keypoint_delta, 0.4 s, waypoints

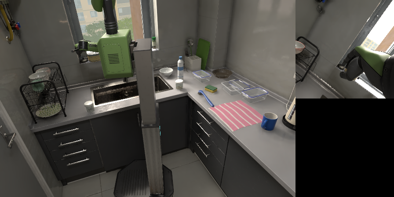R -628 461 1595, -30 84 45, -41 -54 74, 19, tips 15 30 124, 21 64 125, 4 64 125, -13 64 121. Base. Camera 1710, -4 51 86, 100 8 0

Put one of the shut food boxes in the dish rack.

R501499498498497505502501498t500500500i500500500m500500500r500500500 B377512380
